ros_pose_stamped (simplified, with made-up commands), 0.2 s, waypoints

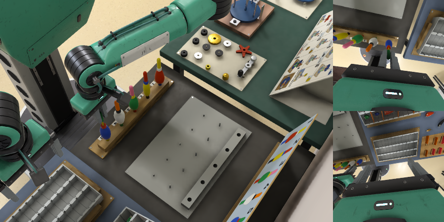R 452 -344 1063, 0 0 -100, 0 -100 0, 110. L 385 -114 915, 0 0 -100, 0 -100 0, 10. Base. Camera 858 -423 1797, -33 41 -85, 79 61 -2
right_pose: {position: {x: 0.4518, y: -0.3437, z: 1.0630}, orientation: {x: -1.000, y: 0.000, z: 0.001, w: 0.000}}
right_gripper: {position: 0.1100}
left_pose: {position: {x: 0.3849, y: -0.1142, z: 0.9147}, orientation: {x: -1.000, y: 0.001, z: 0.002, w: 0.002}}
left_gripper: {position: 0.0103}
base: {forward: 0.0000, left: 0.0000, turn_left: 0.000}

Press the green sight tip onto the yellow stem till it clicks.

left_pose: {position: {x: 0.3851, y: -0.1145, z: 0.9059}, orientation: {x: -1.000, y: 0.001, z: 0.002, w: 0.002}}
left_gripper: {position: 0.0000}
base: {forward: -0.0001, left: 0.0000, turn_left: 0.000}
